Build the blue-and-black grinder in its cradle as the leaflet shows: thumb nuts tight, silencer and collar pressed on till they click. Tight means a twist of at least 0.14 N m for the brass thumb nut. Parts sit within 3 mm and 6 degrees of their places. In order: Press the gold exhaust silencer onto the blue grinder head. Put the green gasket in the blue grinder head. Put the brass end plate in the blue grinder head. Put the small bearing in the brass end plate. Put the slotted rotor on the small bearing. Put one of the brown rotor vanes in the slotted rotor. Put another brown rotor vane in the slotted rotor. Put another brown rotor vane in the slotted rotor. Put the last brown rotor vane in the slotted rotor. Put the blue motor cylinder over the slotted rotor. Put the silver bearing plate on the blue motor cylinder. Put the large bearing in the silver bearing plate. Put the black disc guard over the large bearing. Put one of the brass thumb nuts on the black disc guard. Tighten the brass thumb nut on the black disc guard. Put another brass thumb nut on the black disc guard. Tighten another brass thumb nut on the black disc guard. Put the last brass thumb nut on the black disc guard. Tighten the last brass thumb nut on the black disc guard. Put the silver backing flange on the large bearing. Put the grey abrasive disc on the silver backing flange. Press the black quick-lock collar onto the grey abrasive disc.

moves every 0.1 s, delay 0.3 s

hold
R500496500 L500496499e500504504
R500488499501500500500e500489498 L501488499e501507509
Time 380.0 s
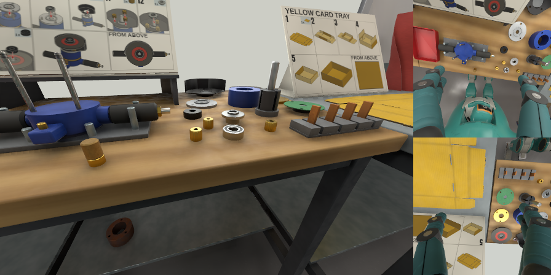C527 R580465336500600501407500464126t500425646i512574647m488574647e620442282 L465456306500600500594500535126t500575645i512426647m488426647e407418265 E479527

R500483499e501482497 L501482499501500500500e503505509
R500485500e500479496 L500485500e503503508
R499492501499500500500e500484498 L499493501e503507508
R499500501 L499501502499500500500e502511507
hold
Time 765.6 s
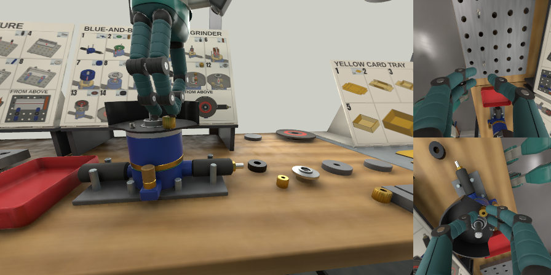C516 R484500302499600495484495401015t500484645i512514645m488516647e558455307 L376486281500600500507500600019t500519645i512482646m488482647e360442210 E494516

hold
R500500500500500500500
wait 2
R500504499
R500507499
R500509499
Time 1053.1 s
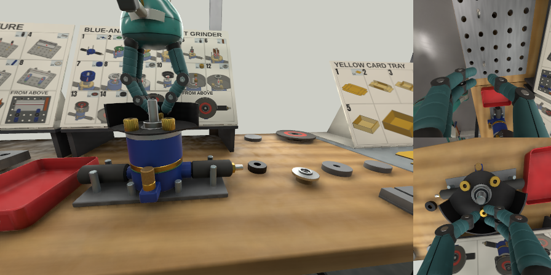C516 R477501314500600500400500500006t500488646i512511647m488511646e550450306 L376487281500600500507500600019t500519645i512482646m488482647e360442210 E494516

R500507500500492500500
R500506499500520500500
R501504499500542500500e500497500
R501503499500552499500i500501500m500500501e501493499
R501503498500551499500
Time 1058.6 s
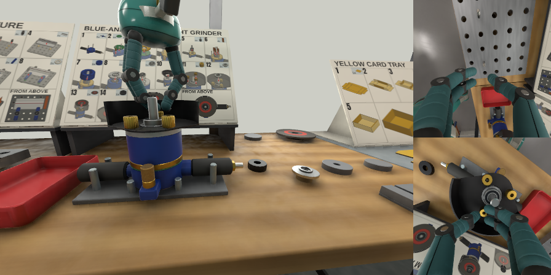C516 R477500314500600500419500441006t500488646i512512647m488511647e550451306 L376486281500600500507500600019t500519645i512482646m488482647e360442210 E494516

R500500500503515503500
R500500500502507502500
hold
hold
hold
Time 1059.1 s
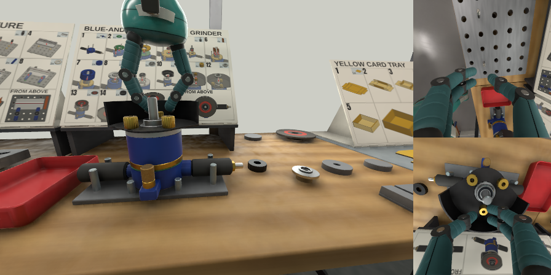C516 R477500314493599509403495475017t500482646i512516647m488516647e555450306 L376486281500600500507500600019t500519645i512482646m488482647e360442210 E494516

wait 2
R500504499
R500507499
R500509499
R499509500
hold
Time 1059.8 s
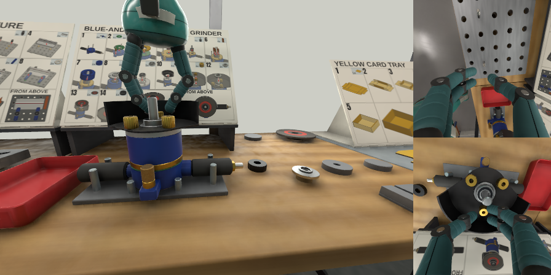C516 R477501314492599509403495476017t500482646i512516647m488516647e555451306 L376486281500600500507500600019t500519645i512482646m488482647e360442210 E494516

R500501500
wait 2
Rt500505500i500495500m500494500
hold
Rt500505500m500494500
Rt500500499i500495500m500494500
Ri500494500m500499500
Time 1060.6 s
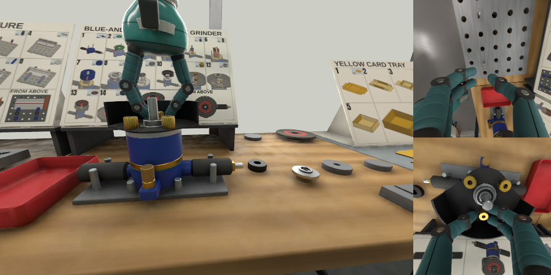C516 R477504314492599509403495476016t500483646i512516647m488516647e555452306 L376486281500600500507500600019t500519645i512482646m488482647e360442210 E494516

Rt500506498i500496499m500495498
Rt500517493i500489495m500488494
Rt500526487i500482491m500481490
Rt500528485i500480490m500479489
Rt500526486
R500501500500507500500m500480490
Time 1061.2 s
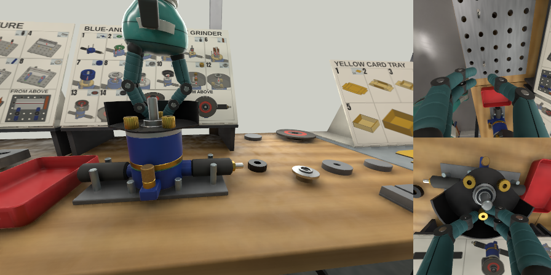C516 R477504314492599509403494476007t500487645i512512647m488510647e555452306 L376486281500600500507500600019t500519645i512482646m488482647e360442210 E494516

R500501499499519501500i500480490e500495499
R500501499500527503500
R500501499501530503500
R500501499500523503500t500522488i500482492m500483492
R500501500500511501500t500523487i500480491m500482491
Rt500524486i500479490m500481490
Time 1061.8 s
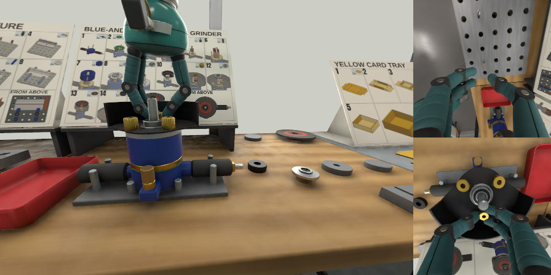C516 R477504314492599510400492500005t500488645i512512646m488509646e556452306 L376486281500600500507500600019t500519645i512482646m488482647e360442210 E494516

Rt500524487
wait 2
Rt500513495i500489496m500490496
R500501500t500500499i500499500m500499500
Rt500498500i500501500m500501500
Rt500497500i500502500m500502500
R500501500t500497500i500503500m500503500
Rt500498500m500502499
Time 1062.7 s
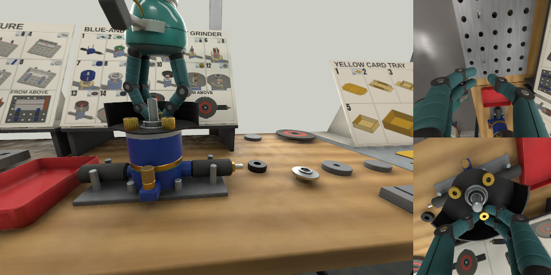C516 R477504314492599513403490521007t500488645i512513647m488510647e555451306 L376486281500600500507500600019t500519645i512482646m488482647e360442210 E494516

Rt500498500i500502499m500502499
Rt500498500
Ri500500499
Rt500498501i500499500
R500497500t500498501
R500492500m500499500
R500490500t500500501
R500492501t500501500m500502500
R500495502500496500500t500500501i500501500
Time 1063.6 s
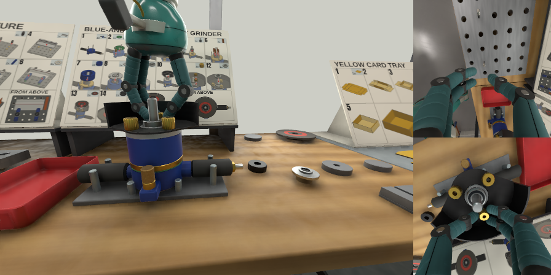C516 R477504314493599512403490521014t500484644i512516646m488514646e555451306 L376486281500600500507500600019t500519645i512482646m488482647e360442210 E494516

R500498501500488499500t500499500
R500500501500482498500m500502501
R499500501500480498500t500499500
R499500501500480498500
R500500501500480498500
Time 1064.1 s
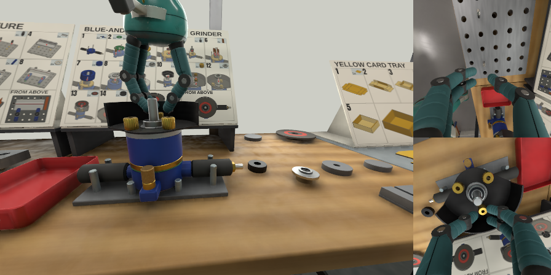C516 R477500314492599512401491513015t500484645i512516646m488516646e556450306 L376486281500600500507500600019t500519645i512482646m488482647e360442210 E494516

R500500500500485498500
R500500500500493499500
hold
hold
R500504499
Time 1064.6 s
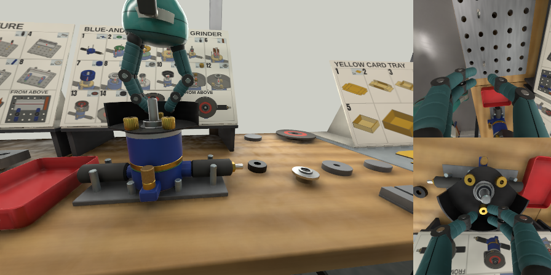C516 R477500315492599509403495478017t500483645i512516646m488517647e555451306 L376486281500600500507500600019t500519645i512482646m488482647e360442210 E494516

R500508498
R500509499e501500500
R500508500e501500500
R500505500
hold
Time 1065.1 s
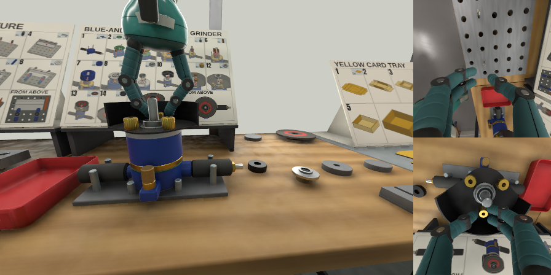C516 R477503314492599509403495476017t500483645i512516646m488517647e555452306 L376486281500600500507500600019t500519645i512482646m488482647e360442210 E494516

hold
Rt500504501i500496501m500494500
hold
Rt500505500
Rt500501500i500494500m500494500
Ri500494499m500499499
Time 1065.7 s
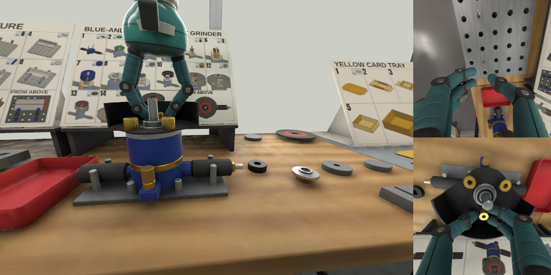C516 R477504314492599509403495476016t500483645i512516646m488516647e555452306 L376486281500600500507500600019t500519645i512482646m488482647e360442210 E494516

Ri500493499
Rt500508497i500495498m500494498
R501502500t500518492i500488495m500486495
Rt500527486i500481491m500479491
Rt500528484i500479490m500479490
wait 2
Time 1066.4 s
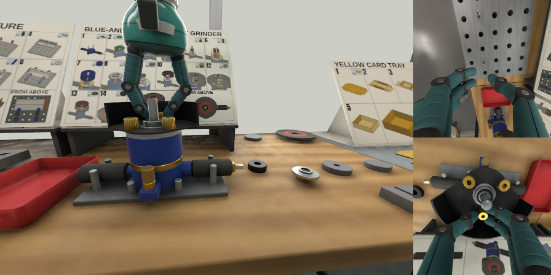C516 R476504314492599509403494476008t500487646i512512647m488510647e555452306 L376486281500600500507500600019t500519645i512482646m488482647e360442210 E494516

Rt500526485
Ri500479490
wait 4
R500501499500514501500
R500501499500528502500
R500501499500534503500
R500501499501532503500
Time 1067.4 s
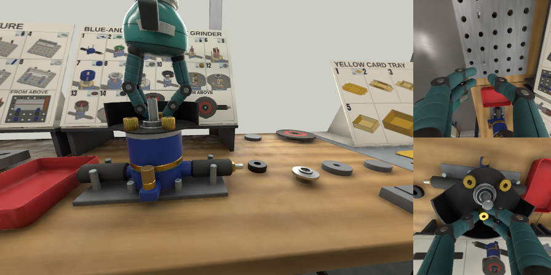C516 R477504314492599509403494477005t500488645i512512646m488508646e555452306 L376486281500600500507500600019t500519645i512482646m488482647e360442210 E494516

R500501499501520502500
R500501500500507501500
hold
hold
hold
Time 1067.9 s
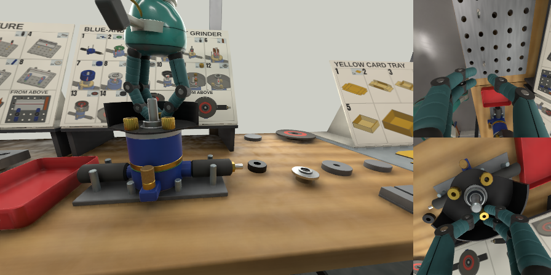C516 R477504314493599513404490526004t500489645i512512646m488508646e555452306 L376486281500600500507500600019t500519645i512482646m488482647e360442210 E494516

R499501499t500513494i500489496m500490496
R499501499500500500500t500501500i500499500m500499500
Rt500498500i500501500m500501500
R499500499t500497500i500503500m500502500
R500496499t500497499i500504499m500503499
R500491499t500497500
R500490500m500502499
R500493502500498500500t500499500i500500501m500502499
R500497502500486499500m500503500e500496499
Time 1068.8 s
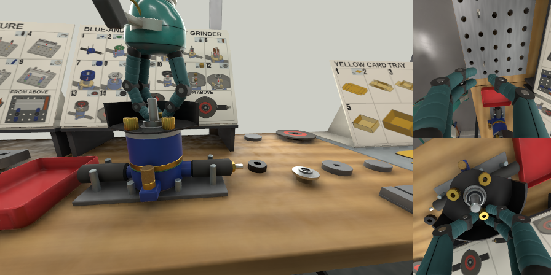C516 R477504314493599513405490528010t500486645i512515647m488511647e555451306 L376486281500600500507500600019t500519645i512482646m488482647e360442210 E494516

R500499502500472497500t500499500i500499500
R499500502500466497500t500499501m500502501
R499501501500468497500
R500500501500480498500
R500500500
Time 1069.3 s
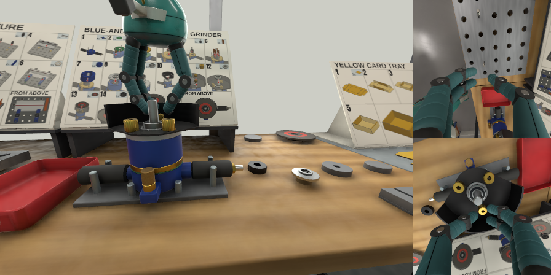C516 R477501314493599511401492507015t500484645i512517647m488515646e555450306 L376487281500600500507500600019t500519645i512482646m488482647e360442210 E494516

hold
hold
hold
R500503499
R500507499
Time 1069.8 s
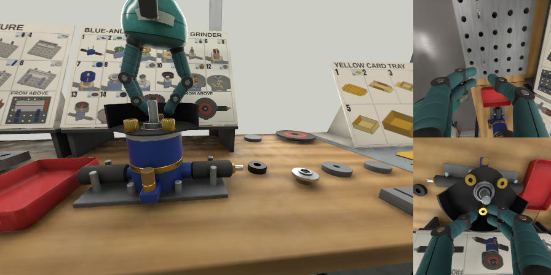C516 R477501314492599509403495476016t500483646i512516646m488516647e555452306 L376487281500600500507500600019t500519645i512482646m488482647e360442210 E494516

R500510499
R500509499
R500505500
R500502500
hold
hold
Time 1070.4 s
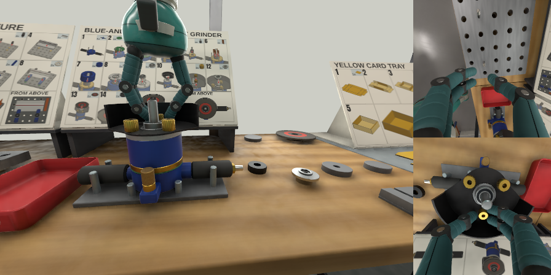C516 R477505314493599509403495476016t500483646i512516646m488516647e555454306 L376487281500600500507500600019t500519645i512482646m488482647e360442210 E494516

Rt500505500i500496500m500494500
R500501500
Rt500505500i500496500
Rt500500499i500495500m500494500
Rt500505498i500497499m500496498
Rt500515493i500490496m500488495
Rt500525487i500483492m500482491
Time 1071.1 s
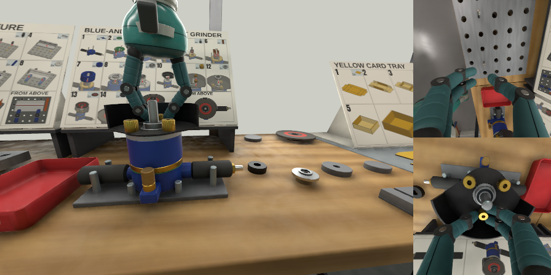C516 R477505314493599509403495476010t500486646i512514647m488512647e555454306 L376487281500600500507500600019t500519645i512482646m488482647e360442210 E494516

Rt500527485i500481491m500480490
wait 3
R500500499500514501500
R500500499500528503500
R500500499500534503500e500495500
R500500499501532503500
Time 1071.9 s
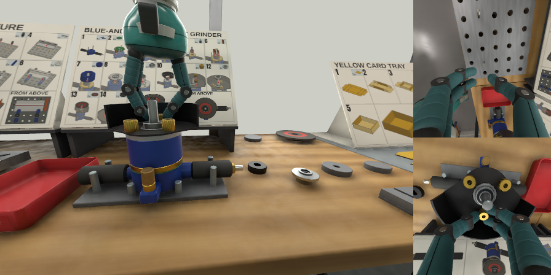C516 R477505314492599509403495477005t500488644i512512646m488509646e555454306 L376487281500600500507500600019t500519645i512482646m488482647e360442210 E494516

R500500499501520502500
hold
hold
R499500500t500519491i500484493m500486493
Rt500512495i500489496m500491496
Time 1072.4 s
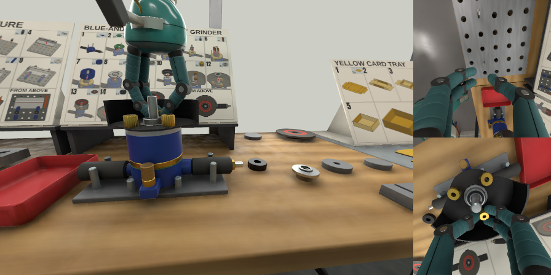C516 R477503314493599513404490527005t500489644i512512646m488509646e555451306 L376485281500600500507500600019t500519645i512482646m488482647e360442210 E494516

Rt500504499i500496499m500497499
R499500499t500499500i500501500m500501500
Rt500498500i500502500m500502500
Rt500498499i500503499m500502499
R500496499
R500491499
R500490501i500500501
R501493502500498500500i500499500
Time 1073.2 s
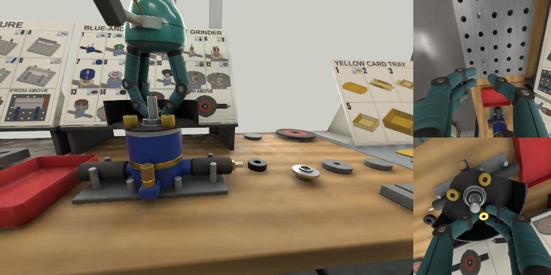C516 R477503314493599513404489527010t500486644i512515646m488512647e555451306 L376486281500600500507500600019t500519645i512482646m488482647e360442210 E494516

R500496502500486498500t500499501i500500501m500503501
R500499502499473497500t500498501
R499500502499467497500m500504500e500501500
R499500502500468497500t500498501i500501500m500502500
R500500500501480498500
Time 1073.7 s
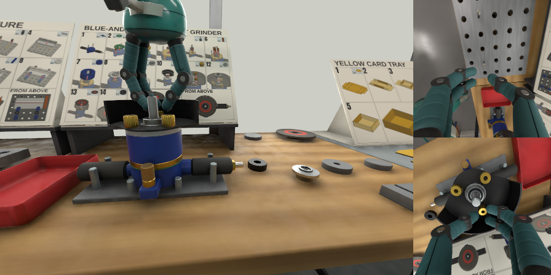C516 R477500314493599512402491519012t500485644i512515646m488513646e555449306 L376486281500600500507500600019t500519645i512482646m488482647e360442210 E494516

hold
R500500500500499500500
hold
hold
R500500500499494499500t500504500i500496500m500496500
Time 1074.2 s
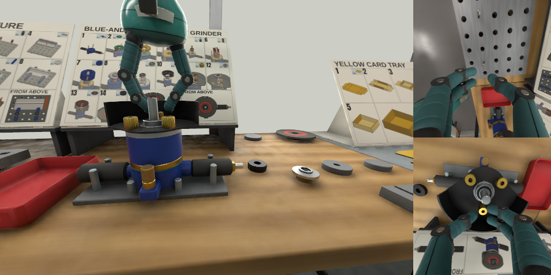C516 R477500314493599509403495476016t500483645i512516646m488516646e555450306 L376486281500600500507500600019t500519645i512482646m488482647e360442210 E494516

R500500501497486497500t500505500
R500500501496480496500i500496500m500495500
R500500500496478495500t500502499m500498499
R500500500497480495500t500507497i500494498m500494498
R499500500498485497500t500502500i500499500m500499500
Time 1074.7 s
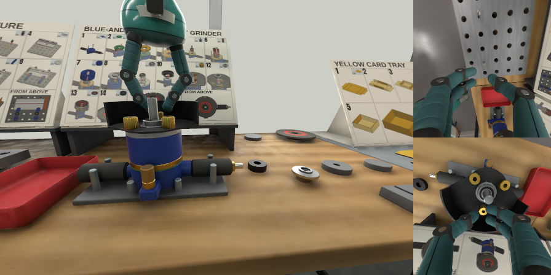C516 R477500315494600505407497463010t500486645i512514646m488513646e554451306 L376486281500600500507500600019t500519645i512482646m488482647e360442210 E494516

R500500500499492498500t500506498i500496498m500496499
R500500500500497499500t500507497i500495498m500494498
Rt500497501i500501501m500502501
hold
hold
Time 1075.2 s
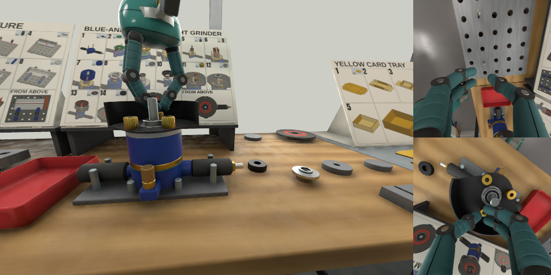C516 R477500314500600500421500439000t500492644i512510645m488509645e550452306 L376486281500600500507500600019t500519645i512482646m488482647e360442210 E494516

R500505500m500502501
R500509500500504500500
R501507499500522500500
R501503499500542500500e503494499
R501503499500551499500
